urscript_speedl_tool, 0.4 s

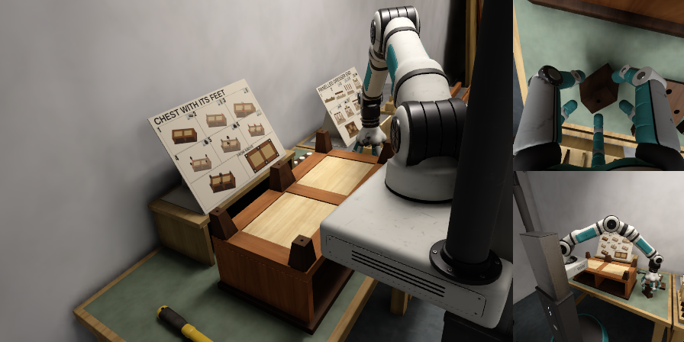R 359 652 1226, 2 99 -12, -19 12 97, 75, tips 0 -46 147, 44 -14 146, 26 37 147, -27 37 146, -44 -14 147. Base. Camera 1457, -5 46 89, 99 11 0

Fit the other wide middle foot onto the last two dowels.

speedl(in_tool([-0.001, 0.004, 0.044, 0.00, 0.00, 0.00]), a=5)
rq_move(151)
set_thumb([0.000, 0.015, 0.000])
set_index([-0.012, 0.002, 0.000])
set_middle([-0.007, -0.009, 0.001])
set_ring([0.006, -0.009, 0.000])
set_little([0.013, 0.003, 0.000])
set_base([0.000, 0.000, 0.000])
